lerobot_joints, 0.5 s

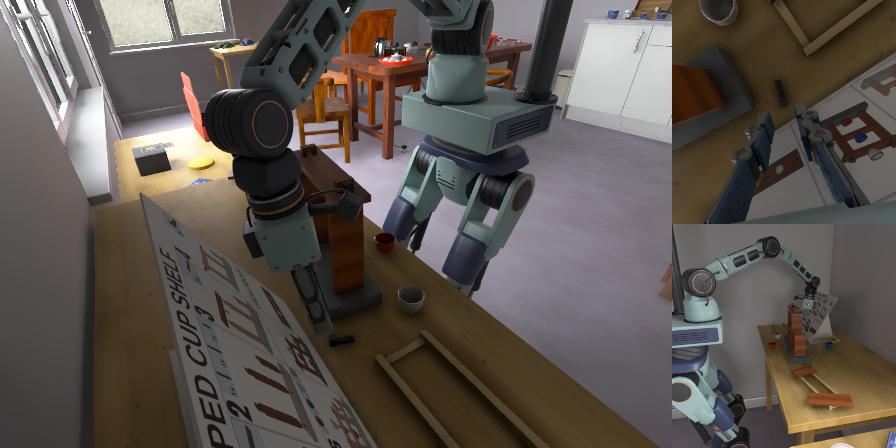R joints -24 62 -1 62 9 64 41, 575 271 76, -16 7 -98, 39 92 0, 29. Torso joints 382. Base. Camera 738 610 459, -43 -73 -54, -84 54 -5
{"j1.pos": -23.8, "j2.pos": 61.6, "j3.pos": -1.3, "j4.pos": 62.2, "j5.pos": 9.3, "j6.pos": 63.7, "j7.pos": 41.2, "grip.pos": 21, "t1.pos": 381.7, "forward.pos": 0.0, "left.pos": 0.0, "turn_left.pos": 0.0}

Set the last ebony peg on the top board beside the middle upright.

{"j1.pos": -23.9, "j2.pos": 65.6, "j3.pos": -1.2, "j4.pos": 62.5, "j5.pos": 9.8, "j6.pos": 59.3, "j7.pos": 41.6, "grip.pos": 21, "t1.pos": 381.8, "forward.pos": -0.1, "left.pos": 0.2, "turn_left.pos": 0.0}
